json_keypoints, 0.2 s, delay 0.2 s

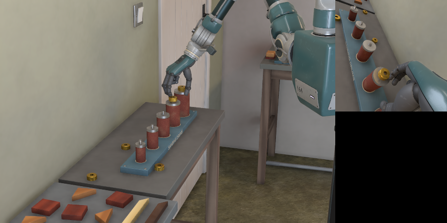R 366 -447 128, 0 0 -100, 99 16 0, 47, tips 15 17 124, 22 82 126, 6 76 126, -10 40 66, -22 39 60. Base. Camera 895 1415 752, -24 -91 -34, -97 25 0
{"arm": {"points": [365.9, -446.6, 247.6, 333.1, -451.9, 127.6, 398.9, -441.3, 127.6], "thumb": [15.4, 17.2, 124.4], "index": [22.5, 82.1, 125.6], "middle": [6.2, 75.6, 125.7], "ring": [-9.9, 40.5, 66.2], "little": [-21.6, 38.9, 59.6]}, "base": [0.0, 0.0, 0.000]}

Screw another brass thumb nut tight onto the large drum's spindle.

{"arm": {"points": [346.7, -411.6, 247.8, 316.7, -416.0, 127.8, 376.3, -406.1, 127.7], "thumb": [14.7, 17.3, 124.5], "index": [23.0, 70.2, 124.6], "middle": [6.1, 75.3, 125.8], "ring": [-10.0, 40.3, 65.6], "little": [-21.4, 38.9, 59.7]}, "base": [-0.4, -0.2, -0.001]}
